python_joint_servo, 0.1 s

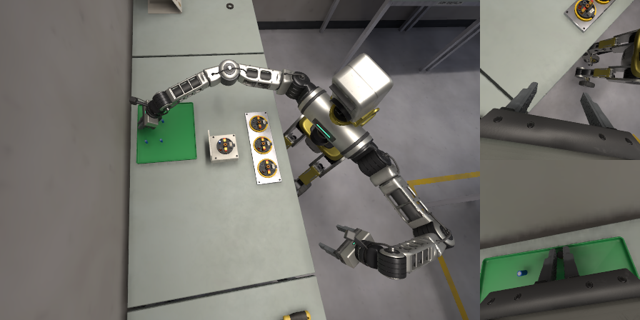R joints 98 46 -115 41 -90 47 30, 663 -546 30, 55 -30 -78, -49 -87 0, 14. L joints 122 74 -96 100 -55 99 -55, 379 306 177, 0 -42 -91, -100 -1 0, 84. Torso joints 297. Base. Camera 700 60 953, -29 -21 -93, -77 63 10
right.servo_j([1.718, 0.808, -2.005, 0.717, -1.573, 0.815, 0.517])
right.gripper.move(0.014)
left.servo_j([2.129, 1.291, -1.678, 1.752, -0.952, 1.730, -0.960])
left.gripper.move(0.084)
torso.move(0.297)
base.move(0.000, 0.000, 0.000)

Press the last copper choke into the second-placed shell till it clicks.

right.gripper.move(0.000)
